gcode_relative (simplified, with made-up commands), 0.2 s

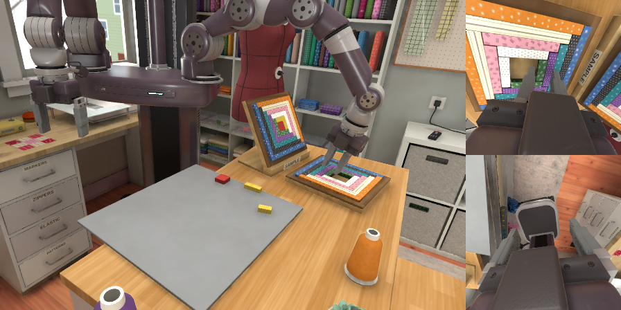R 332 -103 861, 0 0 -100, 0 -100 0, 94. L 144 603 757, -14 -21 -97, -54 -80 25, 31. Base. Camera 967 407 1130, -90 -11 -41, -15 99 5

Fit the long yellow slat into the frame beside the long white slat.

T2 G91 G1 X6.0 Y-2.7 Z10.1 A0.8 B0.2 C2.7 S30.8
